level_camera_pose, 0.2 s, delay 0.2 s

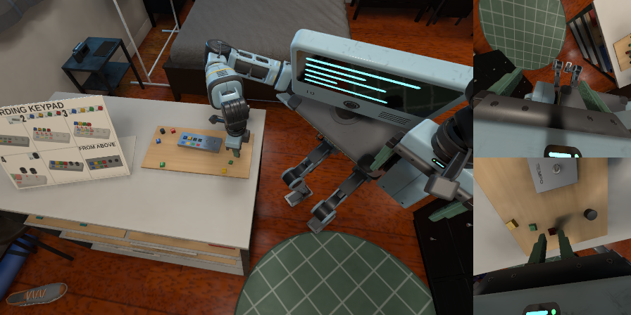R -28 718 494, 0 100 0, 24 0 97, 24. L 286 393 181, 0 100 0, -56 0 83, 110. Base. Camera 766, -4 84 54, 100 4 0
R493679374500600500524500597024 L572598295500600500444500583110 B500500500

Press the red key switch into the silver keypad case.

R493681374500600500524500597024
